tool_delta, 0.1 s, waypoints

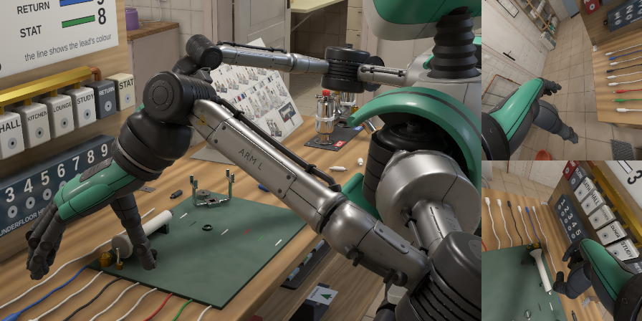R -167 451 1180, 1 100 1, -98 1 -21, 12, tips 17 28 106, 17 67 107, 6 43 74, -10 40 66, -22 39 60. L -167 375 650, -1 100 0, 100 1 -2, 96, tips 15 12 123, 21 -106 124, 4 -106 125, -13 -107 122, -28 -104 102. Base. Camera 648, 0 36 93, 100 0 0

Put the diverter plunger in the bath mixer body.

R552553508499500483499t500500500i500500500m500500500r500500499l501500499 L500500500 B500500500
